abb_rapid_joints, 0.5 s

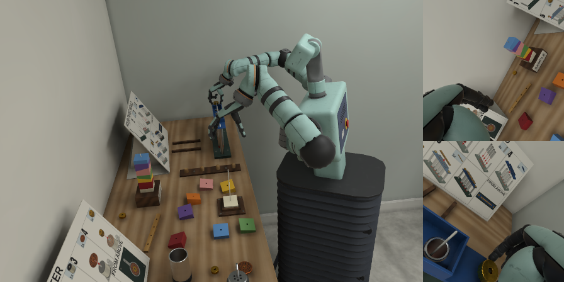R joints 99 70 -78 100 98 -73 65, 584 -197 1053, 0 -1 -100, 97 23 -1, 21, tips 13 16 104, 13 62 105, 5 36 61. L joints 100 137 -42 133 152 -125 85, 247 420 1222, -9 19 -98, -93 -37 1, 81, tips 13 10 103, 18 -89 104, 3 -90 105. Torso joints 224. Base. Camera -175 1335 1748, 41 -78 -47, -90 -42 -9
T_ROB_R: MoveAbsJ [98.9,69.9,-77.5,100.2,98.4,-73.1,65.2], vmax, fine, tool0;
T_ROB_R: g_MoveTo 20.5;
T_ROB_R: Set_thumb [12.6,16.3,104.2];
T_ROB_R: Set_index [13.1,62.3,105.1];
T_ROB_R: Set_middle [5.4,36.5,61.0];
T_ROB_L: MoveAbsJ [99.8,137.0,-41.7,132.7,151.7,-125.2,85.1], vmax, fine, tool0;
T_ROB_L: g_MoveTo 80.6;
T_ROB_L: Set_thumb [12.7,10.3,103.3];
T_ROB_L: Set_index [17.8,-89.0,104.3];
T_ROB_L: Set_middle [3.4,-89.5,105.2];
Set_torso [223.5];
Set_base [0.0,0.0,0.0];

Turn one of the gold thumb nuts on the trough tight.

T_ROB_R: MoveAbsJ [87.9,64.0,-61.9,78.6,137.2,-81.1,-12.4], vmax, fine, tool0;
T_ROB_R: g_MoveTo 21.1;
T_ROB_R: Set_thumb [13.0,16.7,104.2];
T_ROB_R: Set_index [13.2,62.1,105.0];
T_ROB_R: Set_middle [5.4,36.9,62.2];
T_ROB_L: MoveAbsJ [99.8,137.0,-41.8,132.7,151.6,-125.2,85.1], vmax, fine, tool0;
